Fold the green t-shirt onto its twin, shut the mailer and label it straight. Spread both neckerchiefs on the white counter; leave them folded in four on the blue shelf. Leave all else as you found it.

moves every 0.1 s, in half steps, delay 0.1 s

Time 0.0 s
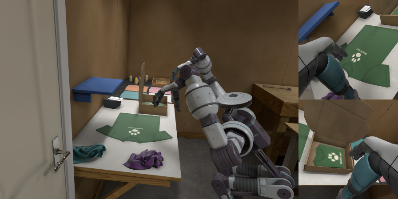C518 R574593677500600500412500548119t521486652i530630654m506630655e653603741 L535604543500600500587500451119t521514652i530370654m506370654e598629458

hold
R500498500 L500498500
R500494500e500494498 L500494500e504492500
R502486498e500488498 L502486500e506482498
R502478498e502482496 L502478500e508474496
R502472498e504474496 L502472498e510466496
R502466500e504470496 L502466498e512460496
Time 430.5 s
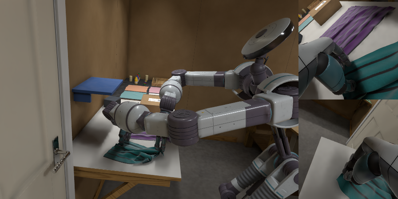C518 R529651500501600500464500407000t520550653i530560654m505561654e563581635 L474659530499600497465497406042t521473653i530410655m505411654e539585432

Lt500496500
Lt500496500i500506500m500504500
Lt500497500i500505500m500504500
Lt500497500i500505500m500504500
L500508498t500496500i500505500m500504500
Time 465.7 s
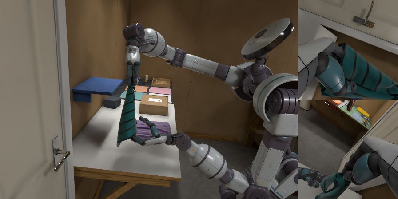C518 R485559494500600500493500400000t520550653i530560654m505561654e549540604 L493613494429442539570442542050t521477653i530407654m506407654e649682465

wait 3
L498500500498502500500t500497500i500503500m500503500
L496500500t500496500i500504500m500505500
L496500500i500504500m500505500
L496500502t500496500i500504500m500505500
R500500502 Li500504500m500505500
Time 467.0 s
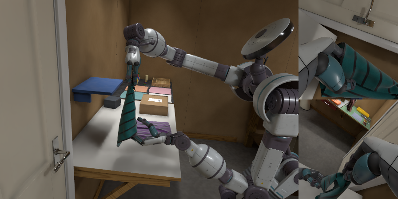C518 R485559495500600500493500400000t520550653i530560654m505561654e549540604 L492613494429442541570443542031t522469653i530417654m506419654e647682464

Li500504500m500505500
Lt499496500i500504500m500505500
Lt499496500i500504500m500505500
Lt500496500i500504500m500505500
Lt500496500i500504500m500505500
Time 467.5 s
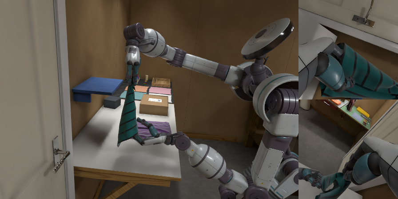C518 R485559495500600500493500400000t520550653i530560654m505561654e549540604 L492613494429442541570443542019t521464653i530423654m506427655e647682464

Lt500496500i500504500m500505500
Lt500496500i500504500m500505500
Lt500496500i500505500m500505500
Lt500496500i500505500m500505500
Lt500496500i500505500m500505500
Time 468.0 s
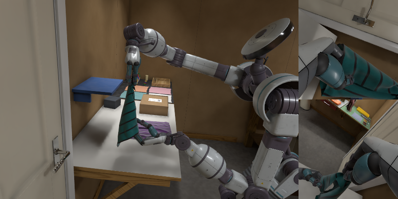C518 R485559495500600500493500400000t520550653i530560654m505561654e549540604 L492613494429442541570443542005t522458653i530429655m506435655e647682464

Lt500496500i500505500
Lt500496500i500505500
Lt500495500i500506499
Lt500494500
Lt500497499i500502499m500501499
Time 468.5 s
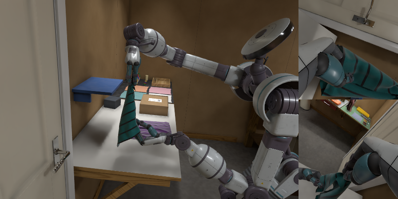C518 R485559495500600500493500400000t520550653i530560654m505561654e549540604 L492613494429442541570443542000t522455654i530436655m506439655e647682464

Lt501487495i499509496m500505497
Lt502476490i499517493m501508495
Lt503468487i498522491m501510494
Li498521491
L498502500500500498500
L498502500
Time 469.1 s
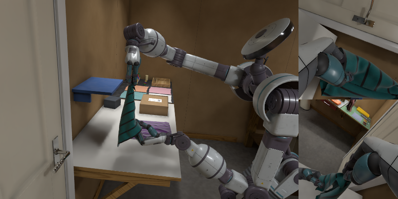C518 R485559495500600500493500400000t520550653i530560654m505561654e549540604 L492613494429443541570443542000t521452653i532438655m506439654e647682464

hold
hold
hold
hold
hold
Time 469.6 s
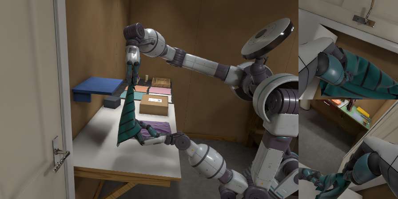C518 R485559495500600500493500400000t520550653i530560654m505561654e549540604 L492613494429443541570442542000t521451653i531438655m506439655e647682464

hold
hold
hold
hold
hold
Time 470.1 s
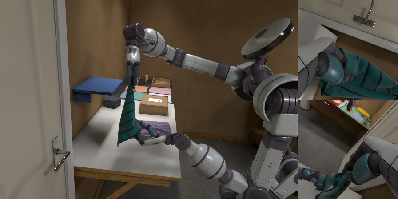C518 R485559495500600500493500400000t520550653i530560654m505561654e549540604 L492613494429443541570442542000t521451653i531438655m506439655e647682464

hold
hold
hold
hold
hold
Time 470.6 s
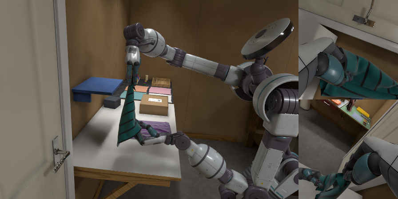C518 R485559495500600500493500400000t520550653i530560654m505561654e549540604 L492613494429443541570442542000t521451653i531438655m506439655e647682464

hold
hold
hold
hold
hold
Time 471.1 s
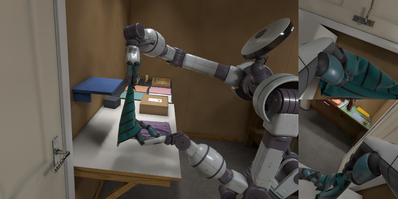C518 R485559495500600500493500400000t520550653i530560654m505561654e549540604 L492613494429443541570442542000t521451653i531438655m506439655e647682464

hold
hold
hold
hold
hold
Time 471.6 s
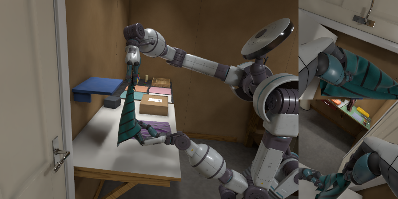C518 R485559495500600500493500400000t520550653i530560654m505561654e549540604 L492613494429443541570442542000t521451653i531438655m506439655e647682464

hold
hold
hold
hold
hold
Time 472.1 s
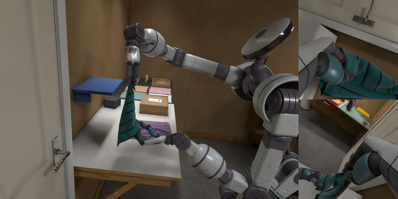C518 R485559495500600500493500400000t520550653i530560654m505561654e549540604 L492613494429443541570442542000t521451653i531438655m506438655e647682464

hold
R500498502 L500498498498502498500
R498498506 L500496494498502496500
R499498508 L497494492495504492500
R499500510 L495496490495504490500
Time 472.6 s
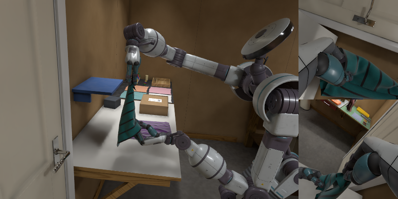C518 R485559495500600500493500400000t520550653i530560654m505561654e549540605 L492612494428444542570442542000t521451653i531438655m506438655e646682461

R499500512 L495494488493506490500
R499500514 L495492488493506488500
R499498516 L495488486491508485500
R499498518 L495490486491510483500
R499500520 L493488482491510483500e459484435
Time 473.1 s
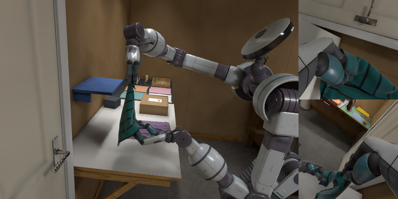C518 R485559498500600500493500400000t520550653i530560654m505561654e549540607 L490611491425454548565437542000t521451653i531438655m506438655e639680446

R497500520 L493486482489510481500e459486459
R498498522 L491484483486512479500e456484469
R498498524 L491482483486512479500e450482469
R498500524 L491482481488512477500e441476454
R498502522 L491484481488512477500
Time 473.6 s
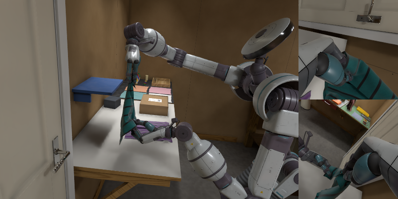C518 R484559504500600500493500400000t520550653i530560654m505561654e551541611 L488608487424473559558431543000t521451653i531438655m506438655e628676435

R498500522 L489480481486514477500
R498504522e509500519 L489480481486514477500
R498506524 L491478483486512477500
R498508524 L491480485486512477500
R498508522 L489476485486514477500e435444454
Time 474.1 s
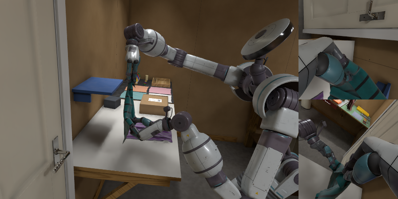C518 R484560510500600500493500400000t520550653i530560654m505561654e552541615 L486605483428496569548424545000t521451653i531438655m506438655e611667421

R498510522500502500500 L489480483486514477500e435442456
R497510520 L487480485486512477500e435444464
R497514518500500500500 L489482489486512477500e434444469
R497510518 L487476489486514477500e435432458
R497514518 L489478487486514477500e437432462
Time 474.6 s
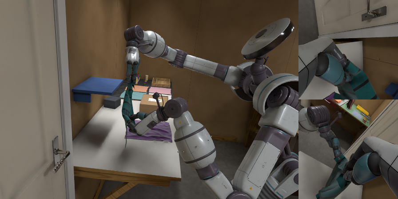C518 R483562516500600500492500400000t520550653i530560654m505561654e554543619 L484601479437518575537422550000t520451653i531438655m506438655e594653411

R497516518 L489476487486512477500e438436476
R497518518 L489478489486512477500e441440486
R497516518 L487476491486514477500e444428476
R497518516 L487478491486514477500e449416463
R497520514 L487476491486512477500e453410459
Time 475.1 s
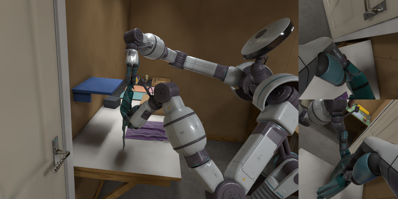C518 R482566521500600500492500400000t520550653i530560654m505561654e555546622 L482596476452539578527421555000t520451653i531439655m506438655e579636404

R497522514 L487478493486512477500e453412465
R497522514 L488478495486512477500e456414473
R497522512 L488478497486514477500e459416481
R497520510 L488476499488514477500e461414487
R497522510 L488478499488512477500e463418493
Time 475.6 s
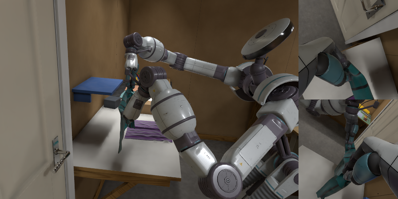C518 R481572524500600500492500400000t520550653i530560654m505561654e556549625 L479591475470556577517424562000t520451653i531439655m506438655e567614396

R497522508 L490478499486510479500e466422496
R497520508 L490480499489510481500e470426500
R497520508 L490482501489510483500e474434502
R496516506 L490484501491510485500m501512494e478434502
R498518504 L492488503491508487500e482434497
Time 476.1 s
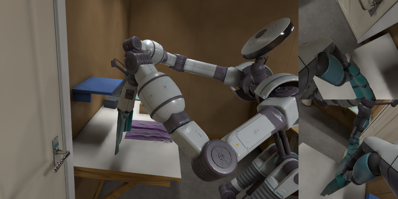C518 R480577526500600500492500400000t520550653i530560654m505561654e557552627 L477586474489568573509428569000t520451653i531438655m506438655e559594395

R498514504 L492486501491506489500e486436497
R498514502 L494488498493506488500e488444499
R498510502 L494488498495506490500e492450499
R498510502 L496492500495504492500e494456498
R498508500 L498494500496504494500e496470500
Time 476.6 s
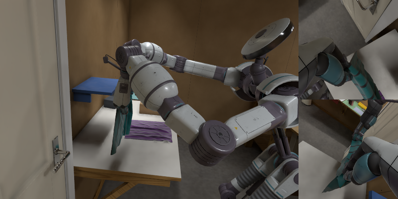C518 R480581527500600500492500400000t520550653i530560654m505561654e557554627 L476584474502573568506432573000t520451653i531438655m505438655e555578395

R500504500 L498496500498502496500
hold
L500500500
hold
hold
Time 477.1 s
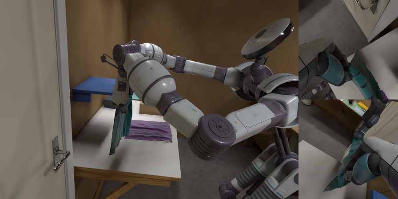C518 R480582528500600500492500400000t520550653i530560654m505561654e557554628 L476583474505574567505433574000t520450653i531438655m505438655e554574395

hold
hold
hold
hold
hold
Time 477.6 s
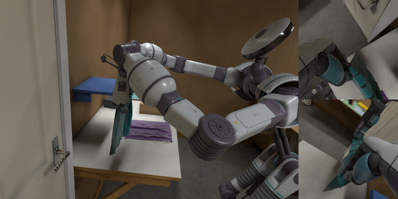C518 R480582528500600500492500400000t520550653i530560654m505561654e557554628 L476583474505574567505433574000t520450653i531438655m505438655e554574395

hold
hold
hold
hold
hold
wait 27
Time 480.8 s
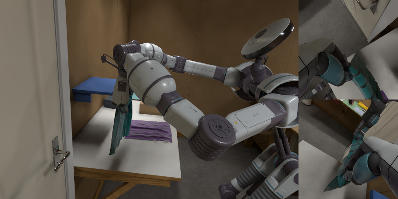C518 R480582528500600500492500400000t520550653i530560654m505561654e557554628 L476583474505574567505433574000t520450653i531438655m505438655e554574395

hold
hold
hold
hold
hold
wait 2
